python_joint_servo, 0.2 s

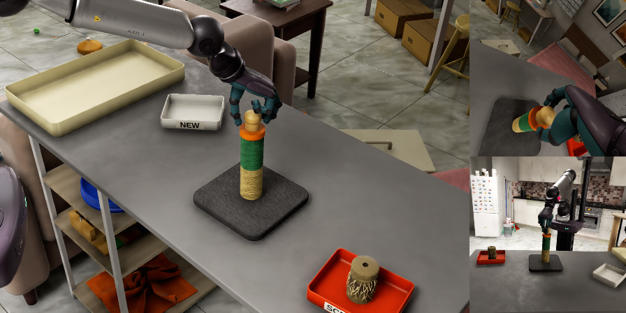R joints -28 30 -24 85 18 33 -8, 644 122 237, -3 -1 -100, 99 12 -3, 46, tips 15 16 124, 24 77 125, 6 77 126, -10 40 65, -21 39 59. Torso joints 657. Base. Camera 371 -842 889, 19 78 -60, 97 -24 0
arm.servo_j([-0.495, 0.518, -0.427, 1.476, 0.307, 0.582, -0.139])
arm.gripper.move(0.046)
arm.move_thumb(0.015, 0.016, 0.124)
arm.move_index(0.024, 0.077, 0.125)
arm.move_middle(0.006, 0.077, 0.126)
arm.move_ring(-0.010, 0.040, 0.065)
arm.move_little(-0.021, 0.039, 0.059)
torso.move(0.657)
base.move(0.000, 0.000, 0.000)

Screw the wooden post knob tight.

arm.servo_j([-0.095, 0.539, -0.031, 1.385, 0.561, 0.753, -0.945])
arm.move_ring(-0.010, 0.040, 0.066)
